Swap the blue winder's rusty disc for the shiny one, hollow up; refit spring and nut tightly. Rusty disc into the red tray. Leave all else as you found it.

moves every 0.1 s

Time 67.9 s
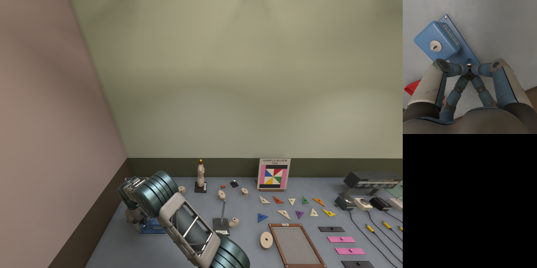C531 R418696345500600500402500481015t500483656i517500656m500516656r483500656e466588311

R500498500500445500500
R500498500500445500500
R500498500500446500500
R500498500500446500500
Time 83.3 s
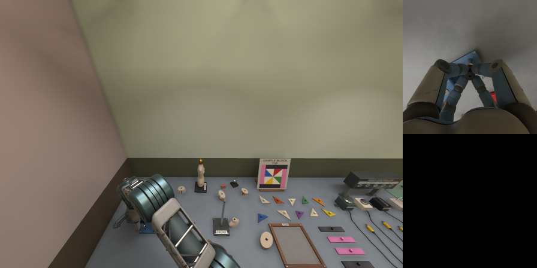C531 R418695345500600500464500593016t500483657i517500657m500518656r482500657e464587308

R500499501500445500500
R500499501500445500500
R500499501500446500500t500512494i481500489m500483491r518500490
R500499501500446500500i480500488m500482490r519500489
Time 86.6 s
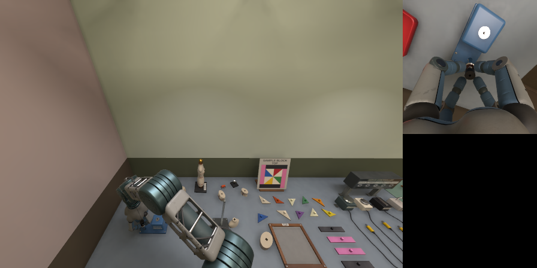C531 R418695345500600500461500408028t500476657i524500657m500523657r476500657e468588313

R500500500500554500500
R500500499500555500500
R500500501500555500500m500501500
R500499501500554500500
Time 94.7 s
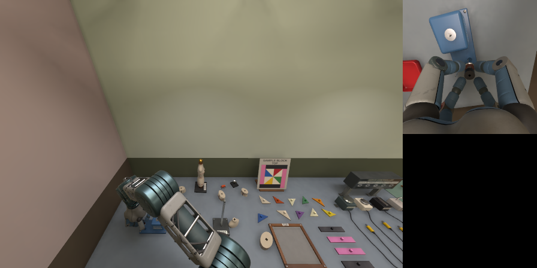C531 R418694345500600500411500454031t500475658i525500657m500525657r475500657e466587311

R500500500500549500500
R500500500500548500500
R500500500500540500500
R500500500500530500500t500505500i495500500m500496500r505500500
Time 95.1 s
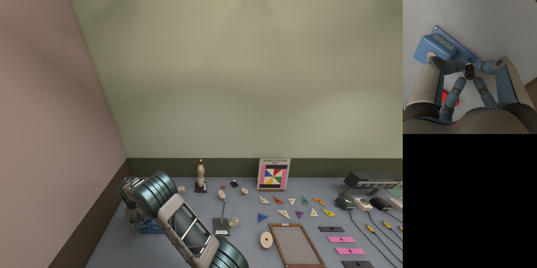C531 R418694345500600500402500518031t500475658i525500657m500525657r475500657e465587310

R500499500500516500500
R500499500500504500500t500505500i495500500m500496500r505500500
R501499500500495500500t500505500i495500500m500496500r505500500
R500500500500488500500m500496500r504500500
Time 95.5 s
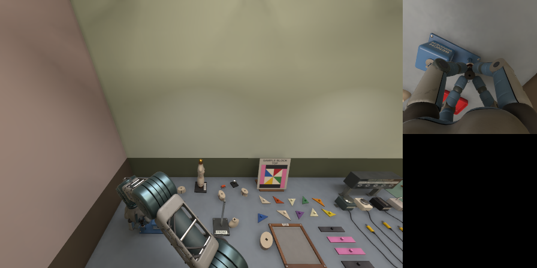C531 R418694345500600500404500529021t500481658i520500658m500520657r480500658e465587310

R500500500500474500500t500503498i495500498m500496498r505500498
R500500500500460500500t500510495i485500492m500486493r515500492
R500499500500452500500t500515491i477500486m500479487r523500486
R500499500500451500500i479500487m500481489r521500487
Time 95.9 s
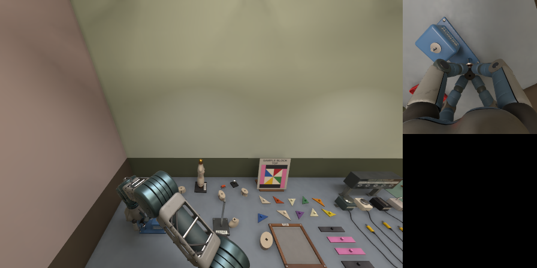C531 R418694345500600500402500479017t500483657i517500657m500518656r482500657e466587311

R500498500500451500500i479500487m500480489r522500487
R500498500500451500500t500515492i476500486m500478487r524500486
R500498500500450500500t500517491i474500484m500475485r526500484
R500497500500450500500t500517490i473500483r527500483
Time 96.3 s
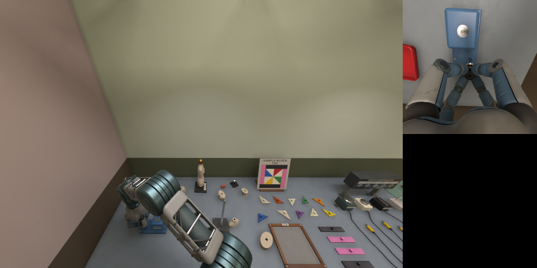C531 R418694345500600500440500420016t500483656i517500657m500518656r482500657e468588312

R500497500500451500500e502499501
R500497500500451500500
R500497500500451500500
R500497500500451501500
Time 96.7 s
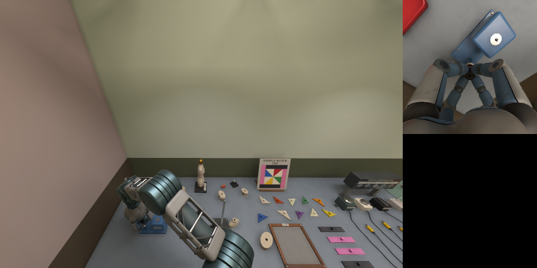C531 R418694345501600500508500400016t500483656i517500657m500518656r482500657e469589313

R500497500500451501500
R500497500500452500500
R500497500500460500500
R500497500500470500500
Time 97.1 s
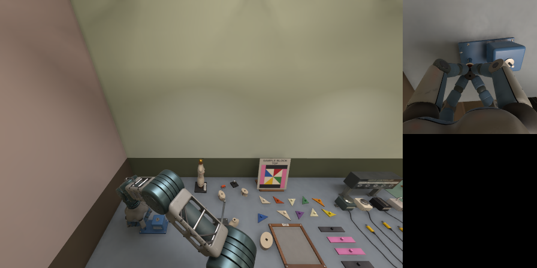C531 R418694345500600500563500423016t500483656i517500657m500518656r482500657e470589314

R500497500500484500500
hold
hold
Rt500513494i479500488m500480489r521500488
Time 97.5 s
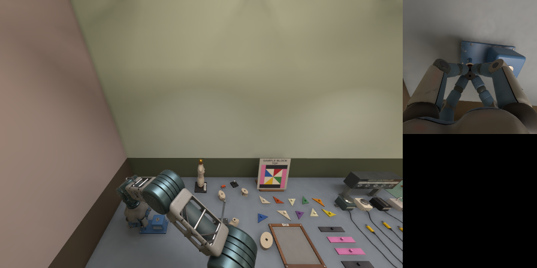C531 R418694345500600500578500437016t500483656i517500657m500518656r482500657e470590314

R500497500500501500500t500504498i493500497m500493497r508500497
R500497500500505500500t500499500i501500500m500501500r499500500
R500498500500511500500t500497500i503500500m500503500r497500500
R501499499500526500500t500496499i504500499m500504499r496500499
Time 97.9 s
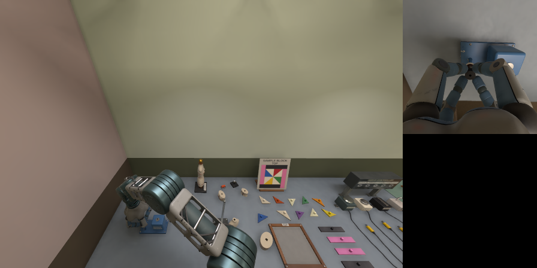C531 R418694345500600500569500428021t500481657i520500657m500521657r480500657e470590314

R501500499500541500500m500503499
R501500499500548500500i503500500m500502500r497500500
R500500500500549500500t500497501i503500501
R500500500500549500500m500502501r498500501
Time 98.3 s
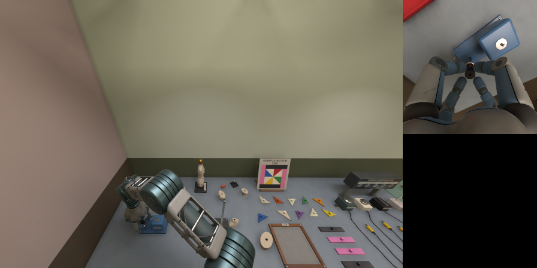C531 R418694345500600500508500400028t500477656i523500657m500523657r477500657e469589314

R501501500500549500500
R501501500500549500500t500498501i501500500r498500500e494497495
R501501500500549500500i501500500
R500500499500549500500r499500500
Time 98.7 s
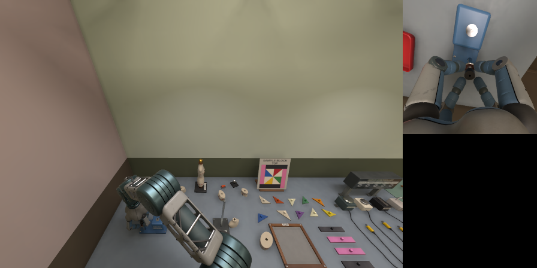C531 R418694345500600500440500420031t500475657i525500657m500524657r475500657e468587312

R500499500500549500500
R500500501500549500500
R500501500500549500500
R500500500500549500500
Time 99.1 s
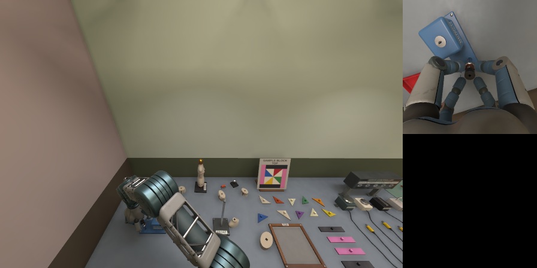C531 R418694345500600500402500479031t500475657i525500657m500525657r475500657e466587311

R501499500500548500500
R500500499500540500500
R500500500500530500500t500505500i495500500m500496500r505500500
R500500500500516500500
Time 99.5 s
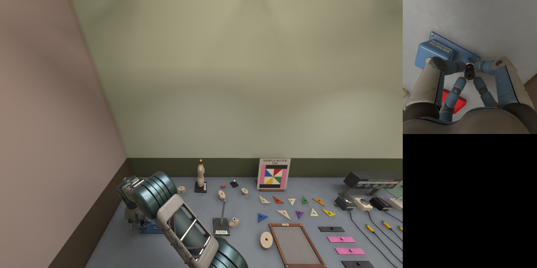C531 R418694345500600500405500531027t500477658i523500657m500523657r477500657e465587310

R500500500500504500500t500505500i495500500m500496500r505500500
R500500500499495500500t500505500i495500500m500496500r505500500
R500499500500488500500t500504500i496500500m500496500r504500500
R501499500500474500500t500503499i496500499m500497499r504500499
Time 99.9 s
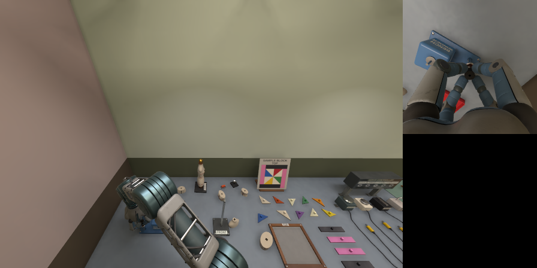C531 R418694345500600500402500520019t500481658i519500658m500519657r480500658e465587310

R500499500500459500500t500508495i487500493m500489494r513500493
R500500500500452500500t500513492i479500488m500481489r521500488
R500499500500451500500t500514492i479500487m500480488r521500487
R500498500500451500500t500515492i477500486m500478487r523500486
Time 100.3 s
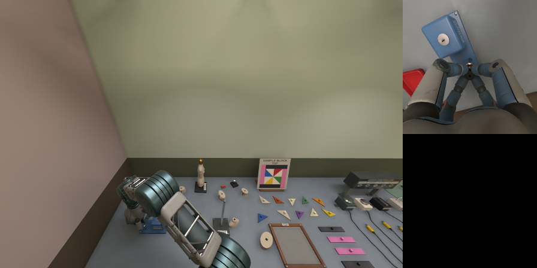C531 R418694345500600500411500454016t500483656i517500657m500518656r482500657e467587311

R500498500500451500500t500516491i474500484m500475485r526500484
R500497500500451500500t500517490i474500483r527500483
R500497500500451500500m500475484
R500497500500451500500i473500483
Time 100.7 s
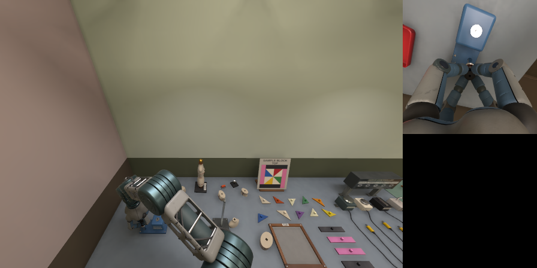C531 R418694345500600500464500407016t500483656i517500657m500518656r482500657e468588312

R500497500500451500500
R500497500500451501500e502499501
R500497500500450501500
R500497500500450500500
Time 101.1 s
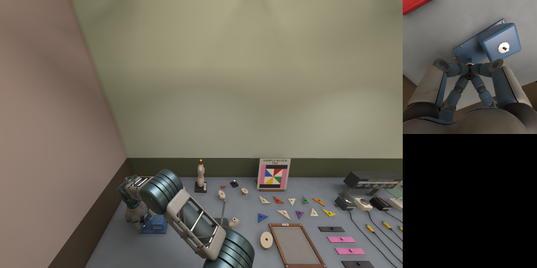C531 R418694345500600500526500403016t500483656i517500657m500518656r482500657e469588313

R500497500500452500500
R500497500500461500500
R500497500500471501500
R500497500500483501500
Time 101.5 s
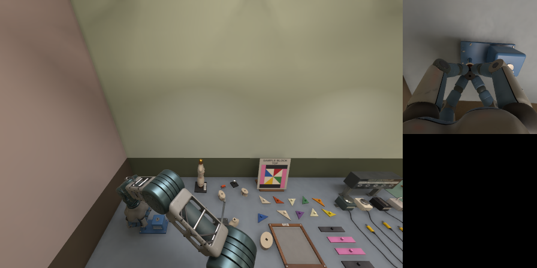C531 R418694345500600499576500435016t500483656i517500657m500518656r482500657e470589314

hold
hold
hold
R500497499501501500500t500508496i486500492m500487493r514500492
R500497499501502500500t500501500i501500500m500501500r501500500
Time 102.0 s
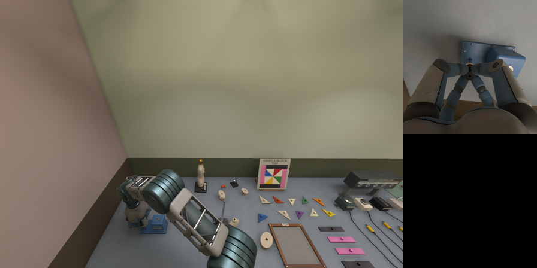C531 R418694345500600500578500437016t500483656i517500657m500518656r482500657e470589314

R500497500500505500500t500498500i502500500m500502500r498500500
R500498500500511500500t500496500i504500500m500504500r496500500
R501499500500526500500t500496499r496500499
R501500499500541500500
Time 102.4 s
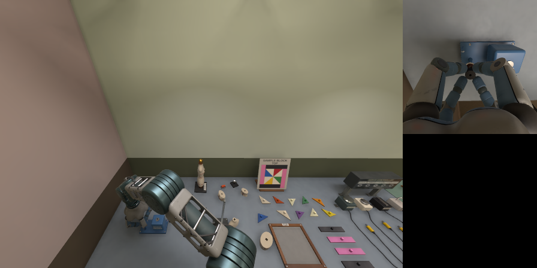C531 R418693345500600500564500423024t500479656i521500657m500522656r479500657e470589314

R501501500500548500500t500498500i503500500m500502500r497500500
R501501500500549500500t500498501i503500500
R500501500500549500500t500498501m500502501r498500501
R500500500500549500500t500498501m500502501
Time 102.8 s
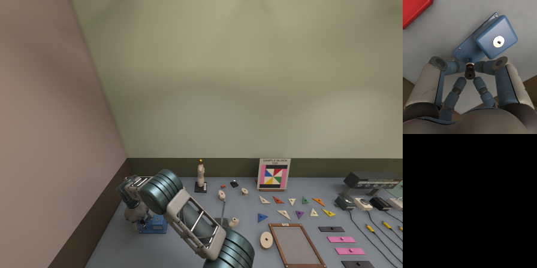C531 R418694345500600500508500400028t500477656i524500657m500523657r476500657e469588313

R500500500500549500500
R501500499500549500500i501500500
R501500500499549500500
R500500500499549500500
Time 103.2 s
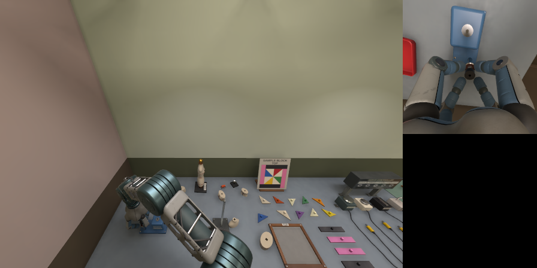C531 R418694345500600500433500425031t500475657i525500657m500525657r475500657e468587312

R500500500500549500500
R500501499500549500500t500499500e494498494
R500500500500549500500
R500500500500548500500
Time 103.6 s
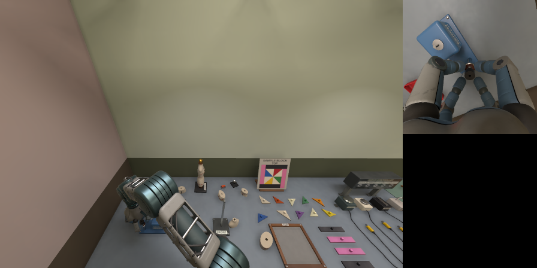C531 R418694345500600500401500488031t500475657i525500657m500525657r475500657e466587311

R501500501500540500500
R501500500500530500500t500504500i496500500m500495500r505500500
R500500500500516500500
R500499500500504500500t500504500i496500500m500495500r505500500
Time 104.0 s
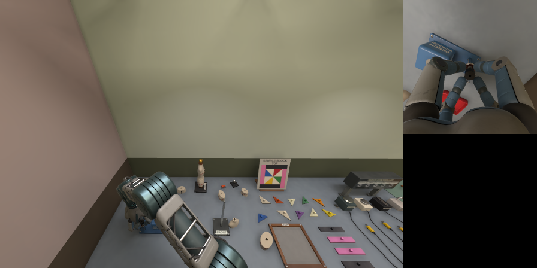C531 R418694345500600500405500532026t500477657i523500657m500522657r478500657e465587310

R500499500500495500500t500504500i496500500m500495500r505500500
R500499500500488500500t500504500i496500500r504500500
R500500500500474500500t500504500i496500500m500499500
R500500500500459500500t500503499i495500498m500494497r506500497
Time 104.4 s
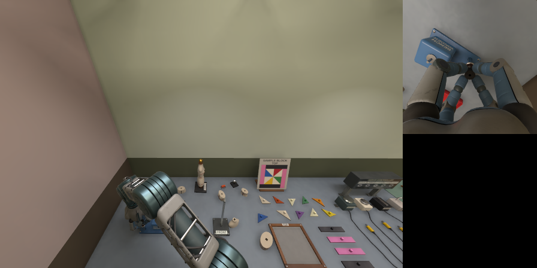C531 R418694345500600500401500513019t500481658i520500658m500519658r481500658e465587310

R500499500500452500500t500510495i485500492m500482491r517500491
R500499500500451500500t500515491i476500485m500474484r526500484
R500499500500451500500t500514492i478500487m500476486r523500486
R501499500500451500500
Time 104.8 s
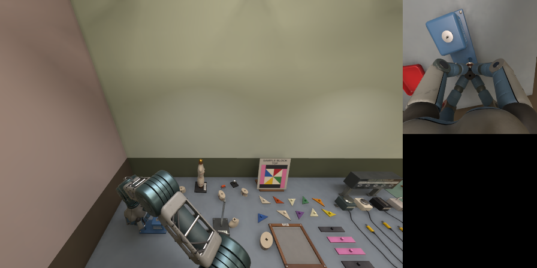C531 R418694345500600500416500446016t500482656i518500656m500517657r483500657e467587312

R501499500500451500500t500515491i476500485m500474484r526500484
R500499500500451500500t500516491i474500484m500472483r527500483
R500499500500451500500m500472482
R500499500500451500500
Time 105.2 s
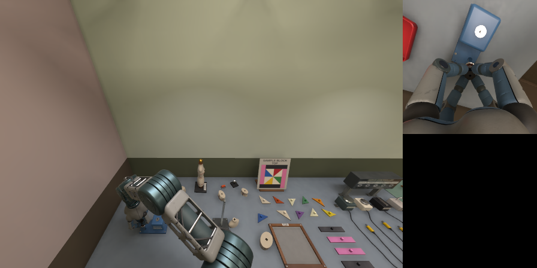C531 R418694345500600500472500404016t500483656i518500656m500517657r483500657e468588313

R500499500500451500500
R501500500500451500500
R501500500500451500500
R500500500500452500500
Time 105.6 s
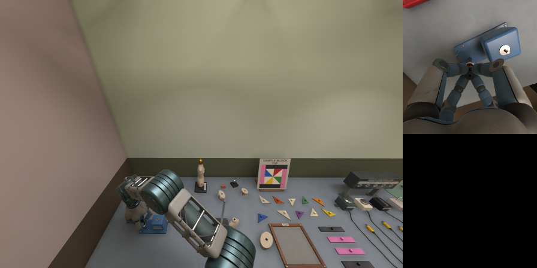C531 R418693345500600500542500409016t500483656i518500656m500517657r483500657e470589314

R500500500500460500500
R500500500500470500500e500499499
R500499500500484501500
hold
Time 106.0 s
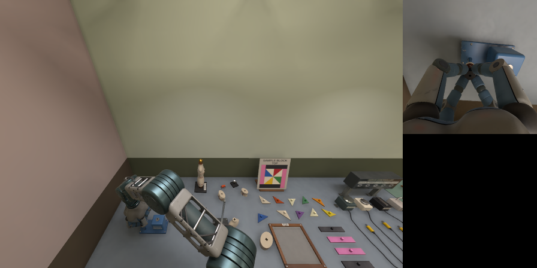C531 R418693345500600500577500437016t500483656i518500656m500517657r483500657e470589314

R501500501500499500500t500513493i477500486m500475485r524500485
R500500500t500510495i482500490m500480489r519500489
hold
R500496500500502500500
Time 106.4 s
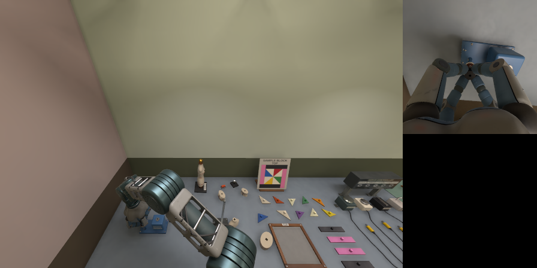C531 R418693345500600500578500438016t500482656i518500656m500517657r483500657e470589314

R501490500500504500500
R504486495500505500500
R510486487500505500500
R518492477500505500500
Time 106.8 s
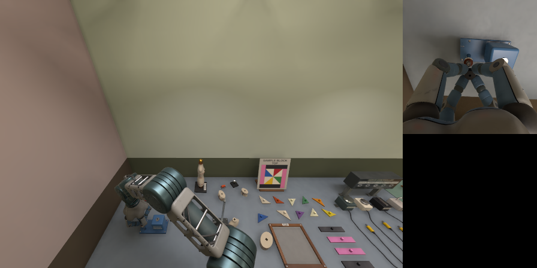C531 R420688342500600500574500433016t500482656i518500656m500517657r483500657e473584312

R526501467500505500500
R528514465500505500500
R525526468499505500500
R518535476499505499500
